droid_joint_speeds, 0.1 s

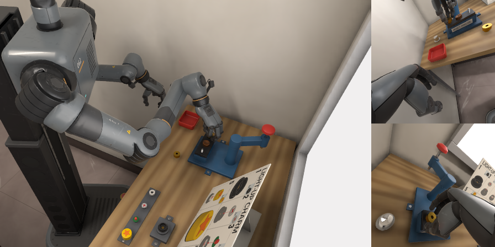R joints 49 8 -66 79 15 -109 119, 556 33 81, 0 1 -100, 62 -78 -1, 31, tips 17 23 123, 26 71 124, 6 71 124, -13 40 66. L joints -42 12 -20 141 -8 -67 15, 314 237 44, -10 -1 -99, -99 -5 10, 40, tips 17 -18 123, 26 -75 124, 6 -75 125, -13 -40 67. Torso joints 728. Base. Camera 385 -759 932, 6 70 -71, 100 -2 6

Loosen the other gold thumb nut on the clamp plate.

[0.02, -0.03, -0.01, -0.06, 0.01, 0.01, 0.00, 0.67, 0.000, 0.000, 0.000, 0.000, 0.000, 0.000, 0.000, 0.000, 0.000, 0.000, 0.000, 0.000, 0.01, 0.01, 0.03, -0.01, 0.05, 0.00, -0.01, 0.58, 0.000, 0.000, 0.000, 0.000, 0.000, 0.000, 0.000, 0.000, 0.000, 0.000, 0.000, 0.000, 0.000, 0.000, 0.000, 0.00]
